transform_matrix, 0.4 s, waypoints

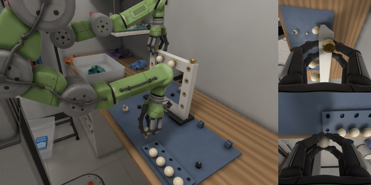R 363 -197 886, -21 0 -98, 0 -100 0, 0, tips 22 -7 143, 18 9 144, -18 3 141, -18 -6 143. L 630 119 1108, 6 0 -100, 100 5 6, 26, tips 19 23 145, 18 -19 143, -18 -19 143, -18 23 145. Base. Camera 40 -646 1391, 46 74 -50, 86 -52 2
right matrix: 0.977 0.000 -0.215 0.363 -0.001 -1.000 -0.004 -0.197 -0.215 0.004 -0.977 0.886; gripper: 0.000; thumb: 0.022 -0.007 0.143; index: 0.018 0.009 0.144; middle: -0.018 0.003 0.141; ring: -0.018 -0.006 0.143
left matrix: -0.047 0.997 0.059 0.630 0.999 0.048 -0.002 0.119 -0.005 0.059 -0.998 1.108; gripper: 0.026; thumb: 0.019 0.023 0.145; index: 0.018 -0.019 0.143; middle: -0.018 -0.019 0.143; ring: -0.018 0.023 0.145
base: 0.000 0.000 0.000

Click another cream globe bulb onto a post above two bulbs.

right matrix: 0.981 0.014 0.194 0.412 0.014 -1.000 0.000 -0.104 0.194 0.003 -0.981 0.929; thumb: 0.018 0.023 0.121; index: 0.018 -0.037 0.104; middle: -0.018 -0.035 0.108; ring: -0.018 0.037 0.105
left matrix: -0.050 0.997 0.052 0.630 0.999 0.051 -0.002 0.119 -0.005 0.051 -0.999 1.095; gripper: 0.012; thumb: 0.019 -0.017 0.122; index: 0.018 0.028 0.110; middle: -0.018 0.027 0.110; ring: -0.018 -0.028 0.109
